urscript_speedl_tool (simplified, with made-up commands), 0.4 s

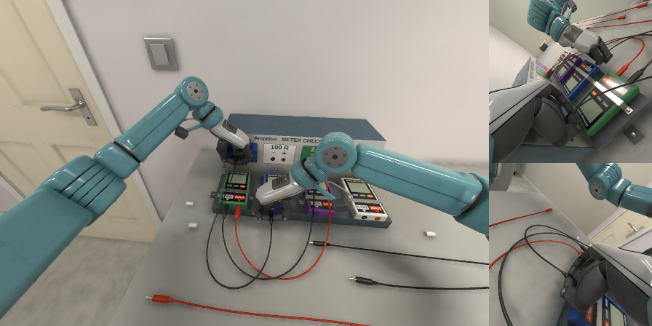R 62 391 279, 0 100 -2, -100 0 10, 0, tips 18 35 106, 19 55 108, 7 45 63. L -24 339 434, 1 100 8, -99 0 15, 0, tips 19 -36 106, 19 -56 108, 6 -44 63. Base. Head 6 38. Camera 423, 0 61 79, 100 0 0

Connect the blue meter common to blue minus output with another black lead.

right: speedl(in_tool([-0.023, -0.002, 0.000, 0.00, 0.00, 0.01]), a=5)
right: rq_move(255)
right: set_thumb([0.000, 0.000, 0.000])
right: set_index([0.000, 0.000, 0.000])
right: set_middle([0.000, 0.000, 0.000])
left: speedl(in_tool([-0.026, 0.005, 0.001, -0.01, -0.09, 0.00]), a=5)
left: rq_move(255)
left: set_thumb([0.000, 0.000, 0.000])
left: set_index([0.000, 0.000, 0.000])
left: set_middle([0.000, 0.000, 0.000])
set_base([-0.001, 0.000, 0.000])
set_head([0.00, 0.00])
